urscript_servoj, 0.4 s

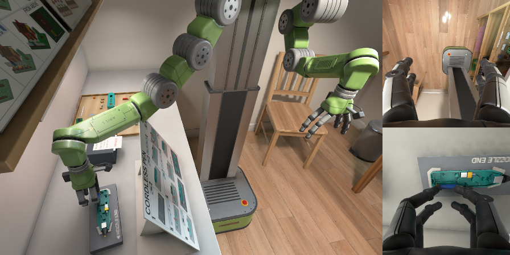R joints 61 37 5 44 148 103 79, 346 -671 62, 0 0 -100, 99 14 0, 26, tips 19 -20 147, 18 22 146, -18 17 145, -18 -17 145. L joints -5 -58 91 84 111 158 -154, 348 172 252, 0 0 -100, 0 -100 0, 126, tips 18 74 147, 18 -74 147, -18 -74 147, -18 74 147. Torso joints 824. Base. Camera 833 -457 734, -75 20 -63, 21 98 5
servoj([1.0609, 0.6460, 0.0814, 0.7657, 2.5834, 1.7992, 1.3814]) # right
rq_move(202) # right
set_thumb([0.019, -0.020, 0.147]) # right
set_index([0.018, 0.022, 0.146]) # right
set_middle([-0.018, 0.017, 0.145]) # right
set_ring([-0.018, -0.017, 0.145]) # right
servoj([-0.0892, -1.0174, 1.5899, 1.4595, 1.9421, 2.7578, -2.6817]) # left
rq_move(0) # left
set_thumb([0.018, 0.074, 0.147]) # left
set_index([0.018, -0.074, 0.147]) # left
set_middle([-0.018, -0.074, 0.147]) # left
set_ring([-0.018, 0.074, 0.147]) # left
set_torso([0.824])
set_base([0.000, 0.000, 0.0000])

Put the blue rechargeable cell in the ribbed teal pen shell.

servoj([1.0620, 0.6804, 0.0468, 0.7221, 2.6094, 1.7414, 1.3977]) # right
rq_move(233) # right
set_thumb([0.019, -0.016, 0.146]) # right
set_index([0.018, 0.017, 0.145]) # right
